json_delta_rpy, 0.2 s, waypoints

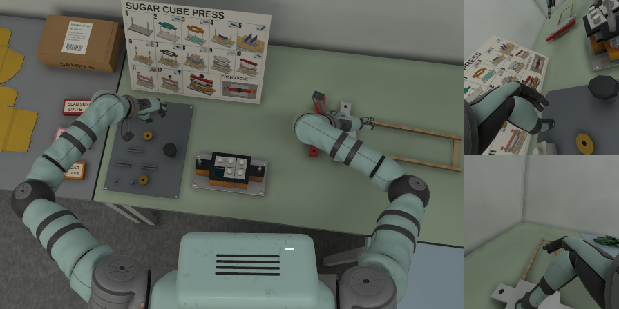R 556 -305 119, 56 -30 -77, -27 -95 17, 81, tips 12 -17 100, 17 93 103, 3 96 102. L 544 269 85, 0 -2 -100, -61 79 -2, 24, tips 12 -21 105, 20 -58 106, 5 -58 105. Base. Camera 83 21 1234, 29 1 -96, 4 -100 0

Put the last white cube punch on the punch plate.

{"right": {"position": {"x": 0.1, "y": 0.0, "z": 0.0}, "thumb": {"thumb_x": 0.1, "thumb_y": 0.0, "thumb_z": 0.0}, "index": {"index_x": 0.1, "index_y": 3.2, "index_z": -1.7}, "middle": {"middle_x": 0.1, "middle_y": 0.0, "middle_z": -0.1}}, "left": {"position": {"x": 26.4, "y": 41.1, "z": -6.9}, "rotation": {"roll": 1.0, "pitch": 0.1, "yaw": 4.0}, "thumb": {"thumb_x": 0.0, "thumb_y": -0.1, "thumb_z": 0.0}, "index": {"index_x": -0.2, "index_y": -0.5, "index_z": 0.0}, "middle": {"middle_x": 0.0, "middle_y": -0.6, "middle_z": 0.0}}, "base": {"forward": 0.2, "left": -0.2, "turn_left": 0.0}}
